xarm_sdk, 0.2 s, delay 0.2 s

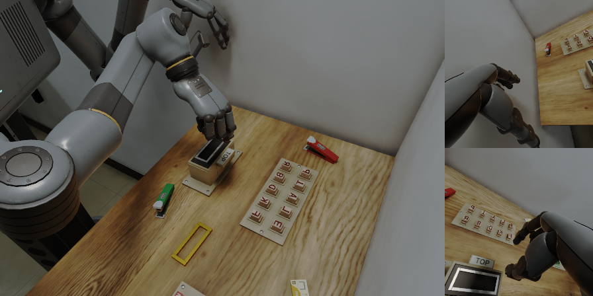R 514 -21 172, 0 -1 -100, 75 -66 0, 26, tips 17 15 124, 26 70 125, 6 44 75, -13 40 67. L 444 275 231, 0 0 -100, -100 0 0, 96, tips 17 13 122, 29 -106 123, 6 -107 125, -18 -107 121. Base. Camera 611 -489 605, -13 70 -71, 99 11 -6
right.set_servo_cartesian([514.4, -20.6, 172.1, 179.9, 0.5, 48.6])
right.set_gripper_position(227)
right.move_thumb(17.1, 15.1, 124.0)
right.move_index(25.6, 70.4, 125.3)
right.move_middle(5.6, 44.2, 75.0)
right.move_ring(-13.1, 39.9, 67.0)
left.set_servo_cartesian([444.2, 274.9, 231.1, 180.0, 0.0, -90.0])
left.set_gripper_position(850)
left.move_thumb(16.8, 12.7, 121.9)
left.move_index(29.1, -106.0, 123.5)
left.move_middle(5.6, -106.9, 124.6)
left.move_ring(-18.0, -107.0, 121.0)
base.move(0.0, 0.0, 0.0)

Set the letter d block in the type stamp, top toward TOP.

right.set_servo_cartesian([514.0, -17.3, 169.9, 180.6, 0.3, 47.6])
right.set_gripper_position(122)
right.move_thumb(17.1, 21.0, 124.1)
right.move_index(25.5, 68.2, 125.3)
right.move_middle(5.6, 43.2, 75.0)
right.move_ring(-13.1, 39.9, 66.0)
left.set_servo_cartesian([444.1, 274.0, 231.4, 180.0, 0.0, -90.0])
